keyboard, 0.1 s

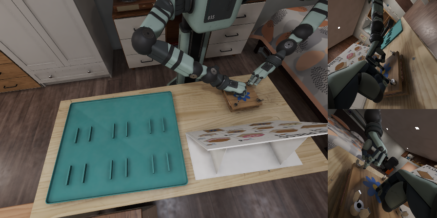R 339 576 423, 47 88 -1, 83 -44 -34, 0, tips 17 37 67, 14 40 104, 5 36 62, -8 34 55. L 397 568 477, -22 96 -19, 73 29 62, 0, tips 18 -37 68, 15 -38 104, 5 -36 63, -9 -34 56. Base. Camera 619, -3 85 52, 100 4 0

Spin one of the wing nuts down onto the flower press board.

L> a3 w2
